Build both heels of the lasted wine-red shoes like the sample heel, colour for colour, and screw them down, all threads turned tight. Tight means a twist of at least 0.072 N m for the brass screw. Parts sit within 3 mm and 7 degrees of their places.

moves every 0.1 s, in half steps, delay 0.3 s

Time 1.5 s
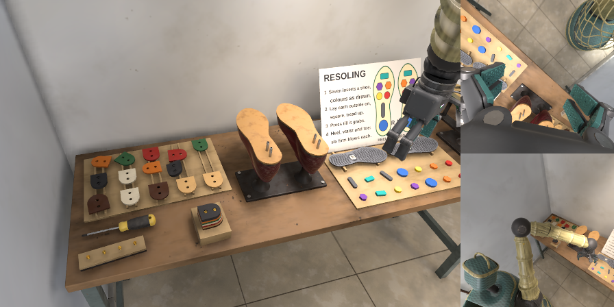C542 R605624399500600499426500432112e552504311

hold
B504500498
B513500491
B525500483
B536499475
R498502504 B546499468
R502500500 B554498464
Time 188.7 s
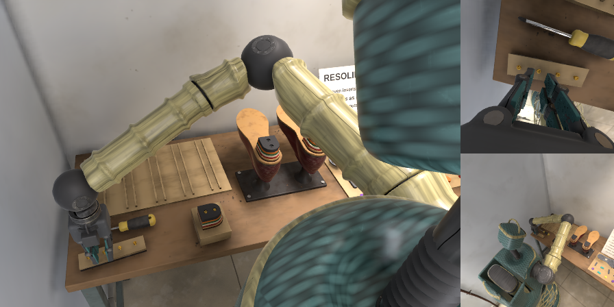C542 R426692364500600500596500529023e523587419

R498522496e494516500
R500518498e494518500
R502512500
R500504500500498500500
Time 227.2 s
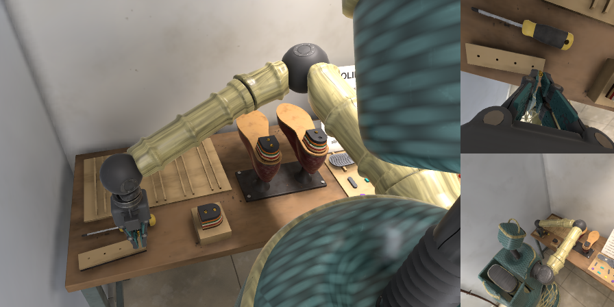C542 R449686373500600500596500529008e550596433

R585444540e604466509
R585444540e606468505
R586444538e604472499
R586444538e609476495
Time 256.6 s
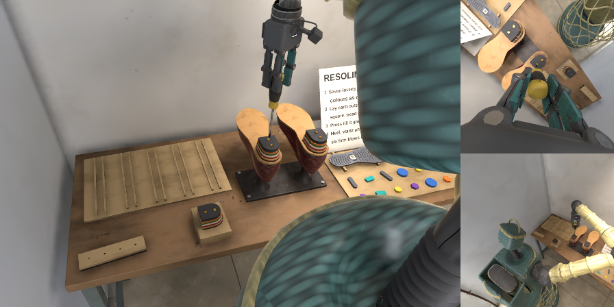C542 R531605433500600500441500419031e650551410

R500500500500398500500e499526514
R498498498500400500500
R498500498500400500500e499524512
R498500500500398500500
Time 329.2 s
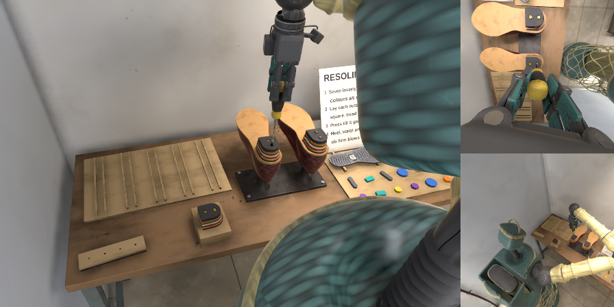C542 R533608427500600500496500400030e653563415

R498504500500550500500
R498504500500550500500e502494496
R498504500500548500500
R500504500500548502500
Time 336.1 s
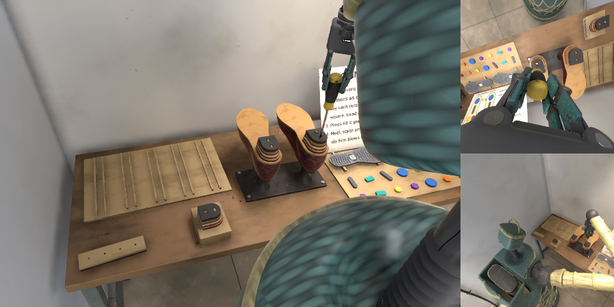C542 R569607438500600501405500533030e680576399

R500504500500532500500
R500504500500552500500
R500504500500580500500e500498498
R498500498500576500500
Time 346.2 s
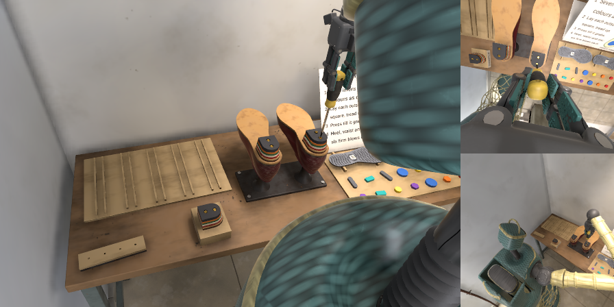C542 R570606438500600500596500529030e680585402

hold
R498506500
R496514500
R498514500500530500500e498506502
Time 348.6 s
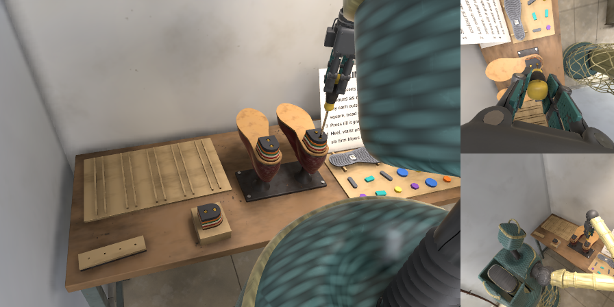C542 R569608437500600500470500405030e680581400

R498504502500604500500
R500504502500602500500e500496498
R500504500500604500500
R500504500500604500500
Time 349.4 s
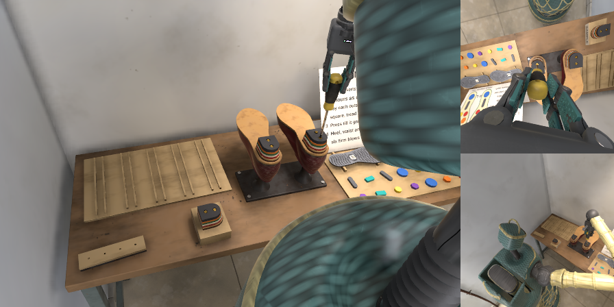C542 R569608438500600500404500529030e680576399

R500504500500536500500
R498504500500534500500e500504502
R498504500500534500500
R500504500500534500500
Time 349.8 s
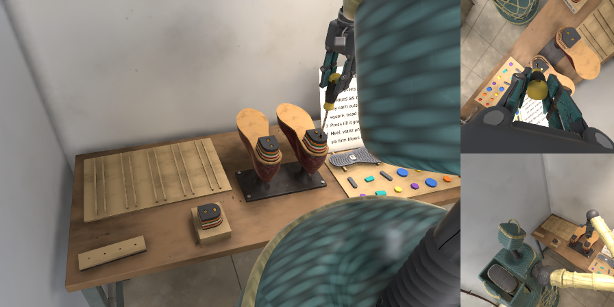C542 R569608438500600500433500574030e680575398

R500498498500526500500
R500488498
R498484500500476500500
R496490498500432500500e498504504
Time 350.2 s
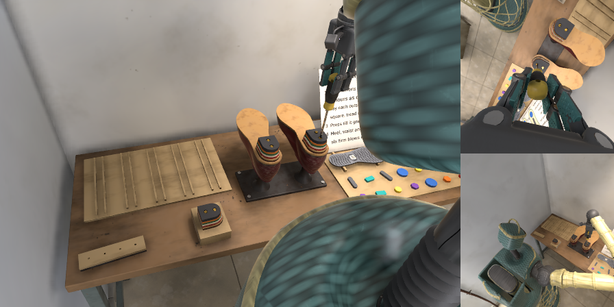C542 R569608438500600500454500589030e680575398

R496498498500406500500e498510506
R498500500500400500500
R500500500500400500500
R498498498500398500500e498512506
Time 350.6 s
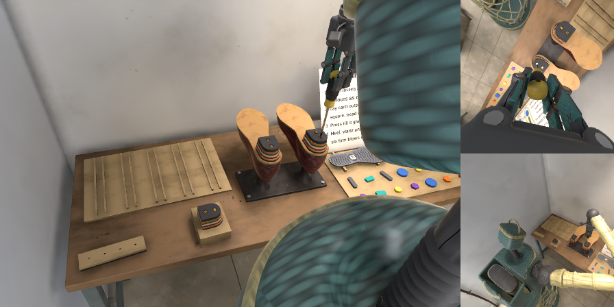C542 R569606438500600500437500578030e680575398

R498498498500398500500
R498500498500400500500
R498498498500398500500e498510506
R498498498500398500500
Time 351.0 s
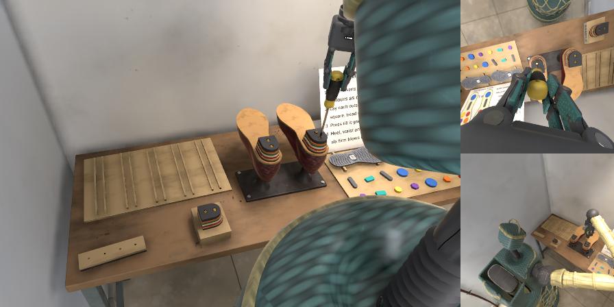C542 R569606438500600500401500512030e680577399

R498500498500400500500
R500500498500400500500e500512504
R500498496500398500500
R500500498500398498500
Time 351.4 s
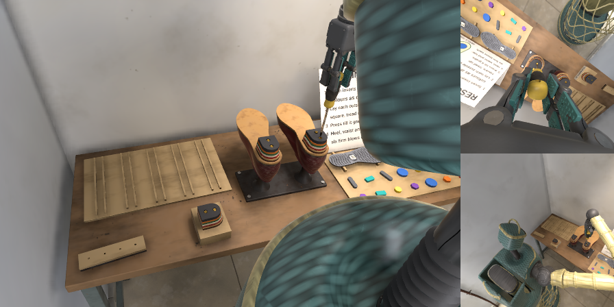C542 R569606438500600500421500438030e680579400

R500500498500398498500
R498498498500400500500e500512504
R500498498500400500500
R500500500498400500500
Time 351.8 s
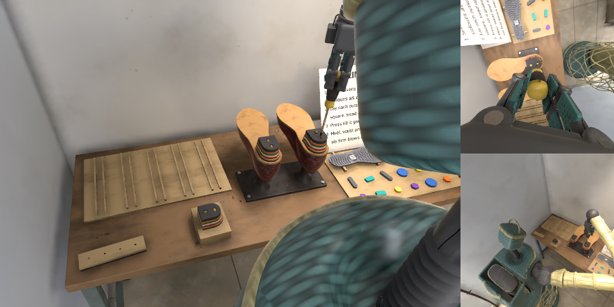C542 R569606438500600501487501401030e680581401

R500498500498398500500e500510504
R498498498500398500500
R500500498500398500500
R500498500500398500500
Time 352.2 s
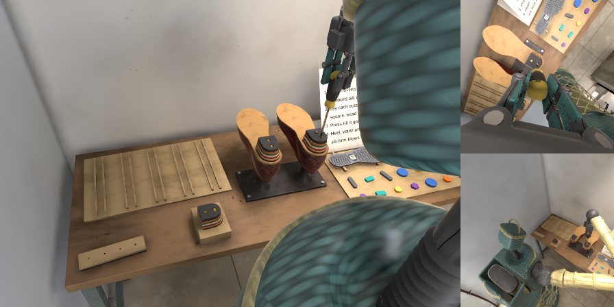C542 R569606438500600500560500420030e680582401

R500498500500418500500e500510504
R500498500500444500500
R498500500500462500500
R498498498500468500500
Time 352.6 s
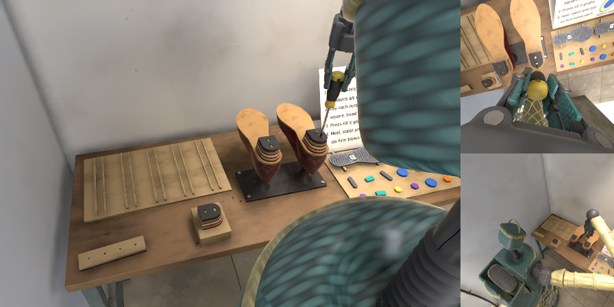C542 R570606438500600500599500485030e680584402

R498498498500466500500
R498498500500466500500
R500500500500470500500
R500500500500480500500
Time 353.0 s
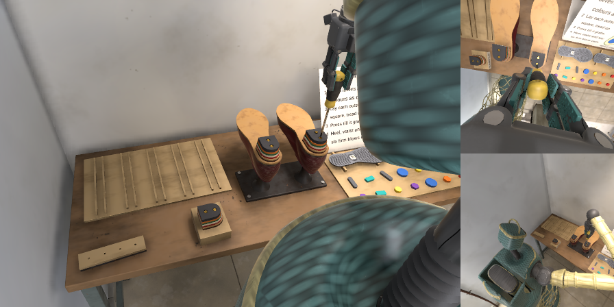C542 R570606438500600500598500520030e679585403

hold
hold
R496508498
R496516498500506500500
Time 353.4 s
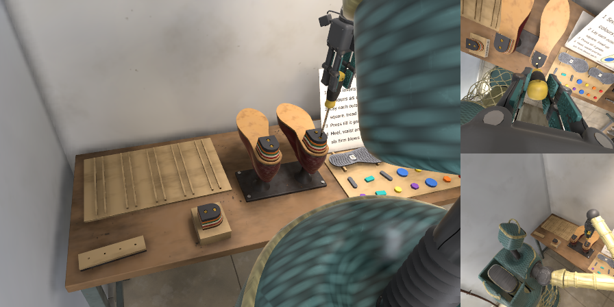C542 R570606438500600500591500541030e679585403

R498512500500542500500e502508500
R498504500500582500500e502504500
R498504498500598500500
R498504498502602500500
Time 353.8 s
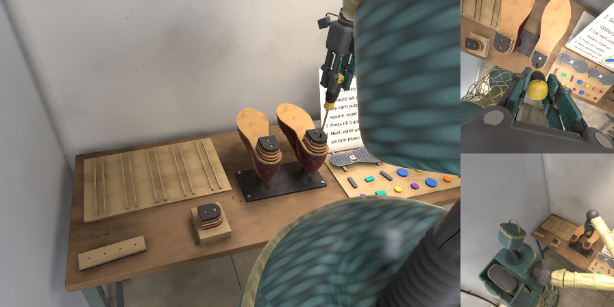C542 R569608438500600500592500540030e679585403

R500504498502602500500
R500504498500602500500e504500496
R498504500500604500500
R498504500500602500500
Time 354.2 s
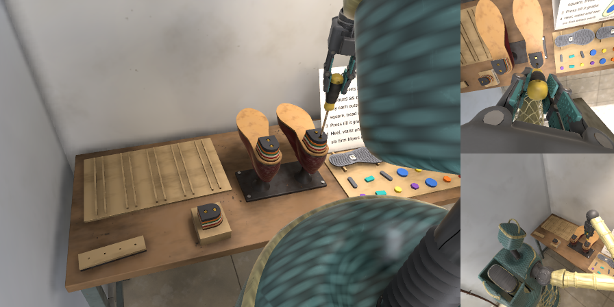C542 R569608437500600500596500472030e680585402

R498504498500594500500
R498504498500568500500
R498504500500546500500e498502502
R498504500498536500500
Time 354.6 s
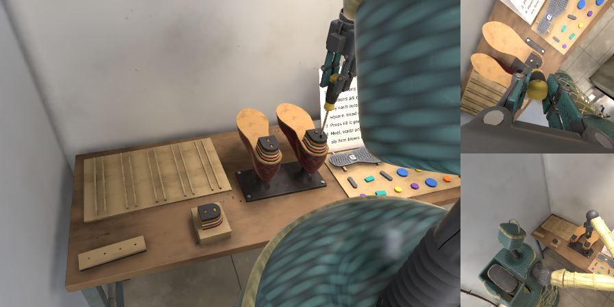C542 R569608437500600500549500413030e680583401

R498504500498534500500
R498504498500532500500
R498504498500532500500
R498504500498550500500
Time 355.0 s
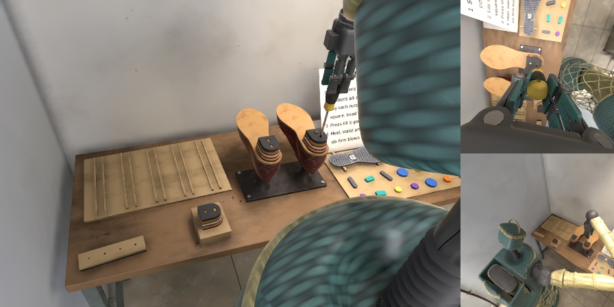C542 R569608437500600501510501400030e680582401

R498504502498578502500e498498500
R498504500500596502500
R498504500500600500500
R498504500500602500500e500494498
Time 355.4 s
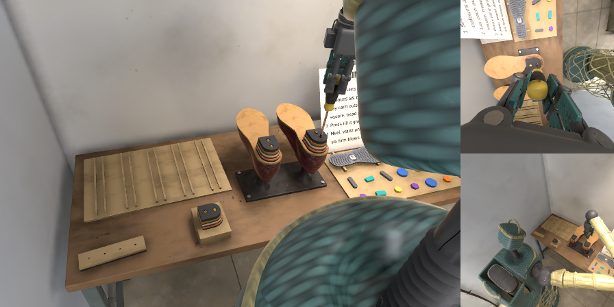C542 R569608437500600501480501402030e680581401

R498504500500602502500
R500504502500604502500
R500504500500602502500e500498498
R498504500500602500500
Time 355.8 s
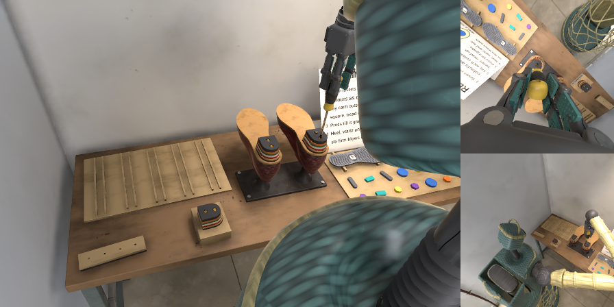C542 R569608437501600501419501441030e680579400

R498504500500602500500
R500504500500602502500e502498496
R500504500500602502500
R500504500500602502500
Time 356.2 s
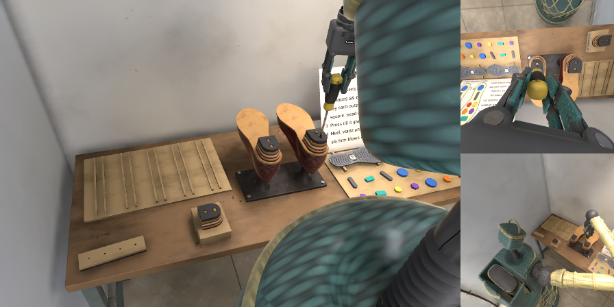C542 R569608438501600501401501515030e680578400

R500500500500586500500
R500492500500546500500
R498484500500498500500e500502502
R498488498500446500500e498508506
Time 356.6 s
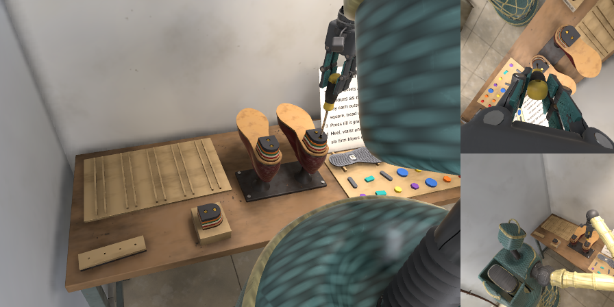C542 R569608438500600500441500580030e680576399

R498496498500412500500e498508506
R498498498500400500500
R498498498500398500500
R498500498500400500500e496510506
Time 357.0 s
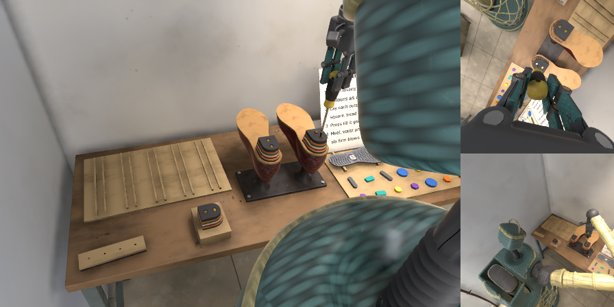C542 R569606438500600500442500581030e680576399

R498500498500400500500
R498500500498398500500
R498498498500400500500e498510506
R498498498500400500500
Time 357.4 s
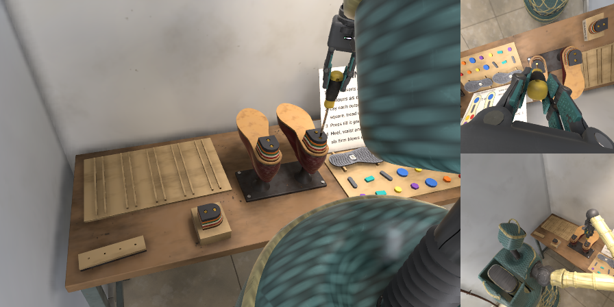C542 R569606438500600500402500518030e680577400

R498500498500400500500
R498498498500400500500e500510504
R500498496500398500500
R500500498500398500500
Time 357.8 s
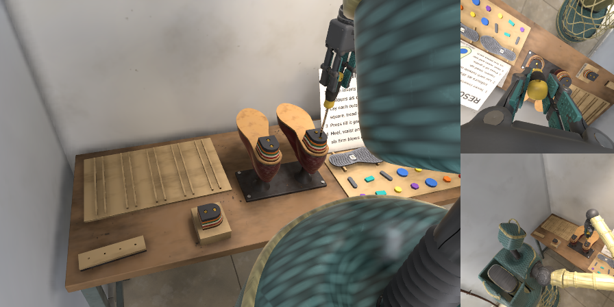C542 R569606438500600500418500443030e680579401

R500500498500398500500e498510504
R500498498500398500500
R500498498500398500500
R500498498500398500500e498508504
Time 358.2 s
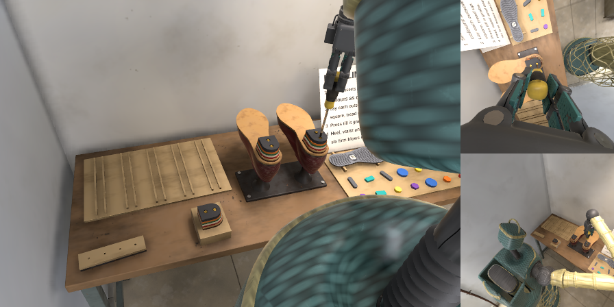C542 R569606437500600500480500402030e680581401

R498498498500400500500
R498500500500398500500
R500498500500398500500e500512504
R500498500500398500500
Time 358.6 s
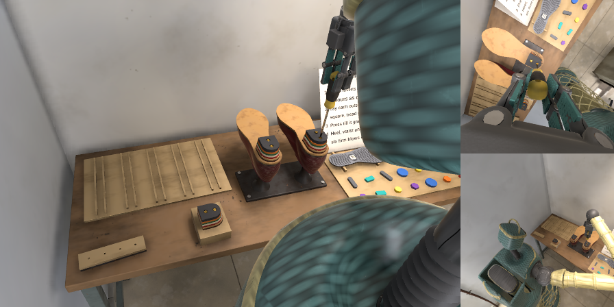C542 R569606437500600500555500417030e680583402

R500500500500398500500
R500500500500398500500
R500498500500408500500e496510506
R498498500500446500500
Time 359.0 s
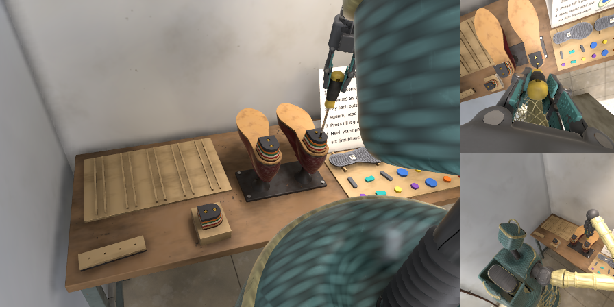C542 R569606437499600500598501479030e679585402

R498500500
R498498498500498500500
hold
R498500498
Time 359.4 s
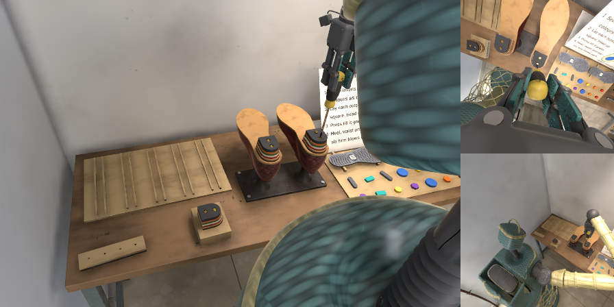C542 R570606438499600500592501540030e679586403

R500510500
R500516502500510500500
R500512500500546500500
R498504498500584500500
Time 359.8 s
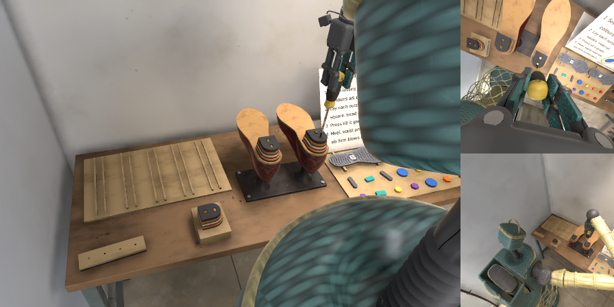C542 R569606437499600500591501541030e679586403

R498504498500600500500e502496496
R500504500500600500500
R500504500500580500500
R500504498500554500500
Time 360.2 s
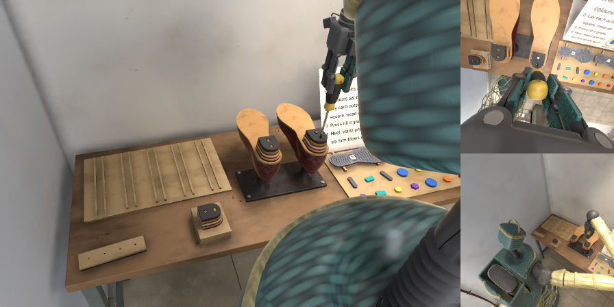C542 R570608438499600500600501509030e680586402

R498504498500538498500
R498504500500534498500e498504504
R498504500500534500500
R500504500500532500500
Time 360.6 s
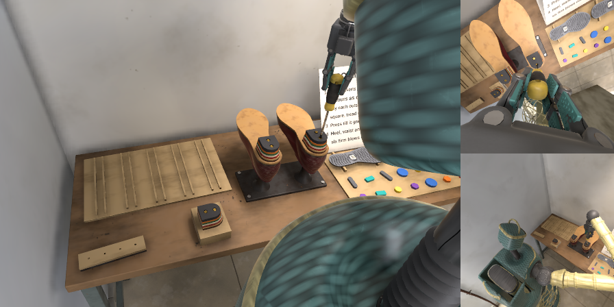C542 R570608438499600500587501451030e680585401

R500504500500538500500
R498504500500562500500
R498504500500588498500
R498504498500600498500e500496500
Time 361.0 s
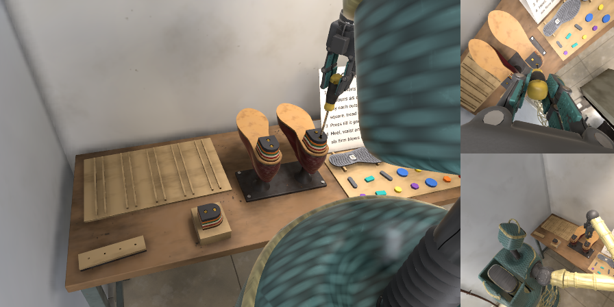C542 R570608437499600500572501430030e680585402

R498504498500602500500
R498504500500602500500
R498504500500602500500e496494500
R498504500498590500500
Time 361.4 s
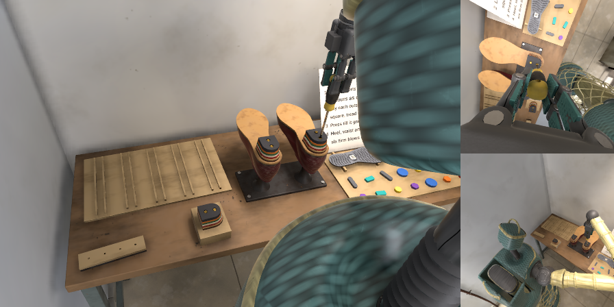C542 R569608437500600501520501402030e680583401

R498504502498562500500
R500504500500540500500
R500504500500534500500
R500504500500534500500
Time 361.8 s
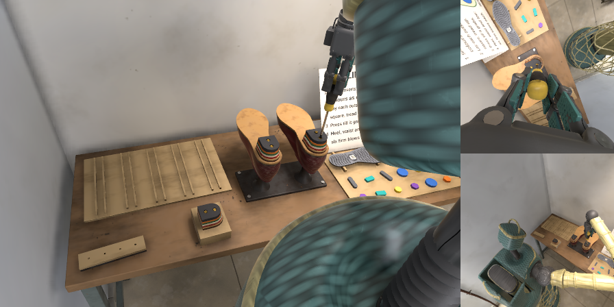C542 R569608437500600501448501414030e680582401

R498504500500534500500
R498504500500536500500
R498504500500556500500e498502502
R498504502500584500500
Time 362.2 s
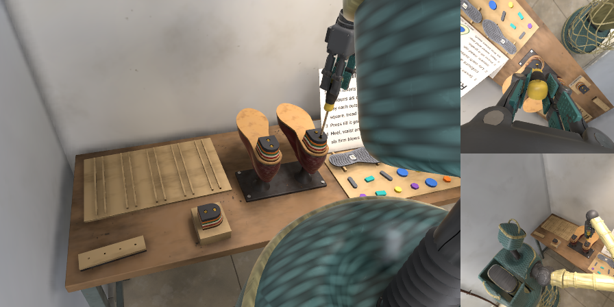C542 R569608437500600501426500433030e680581400

R500504502500598500500
R500504500500602500500e500496498
R500504500500602500500
R500504500500602500500
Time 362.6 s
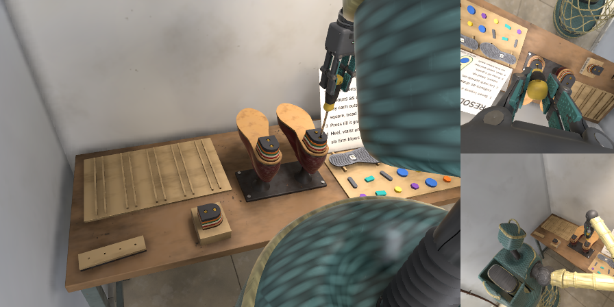C542 R569608438500600501404500472030e680580400

R502504500500602500500e502496496
R500504500500602500500
R500502500500594500500
R500494500500558500500
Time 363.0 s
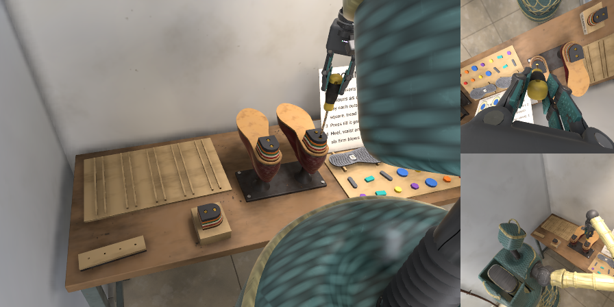C542 R569608438500600500412500547030e680578399

R500486500500514500500
R498486498500460500500e494502506
R498494498500418498500e495508508
R498498500500402500500
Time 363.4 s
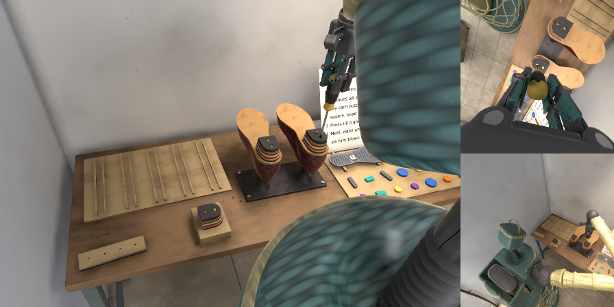C542 R569608438500600500457500590030e681576398

R498500500498400500500
R498498498500400500500e498510506
R498498498500398500500
R498500498500398500500
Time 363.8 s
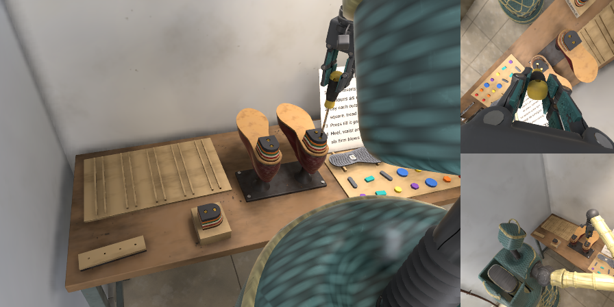C542 R569606438500600500419500558030e680577399

R498500498500398500500e500510504
R498498498500400500500
R498498498500400500500
R498498498500398500500e500510504
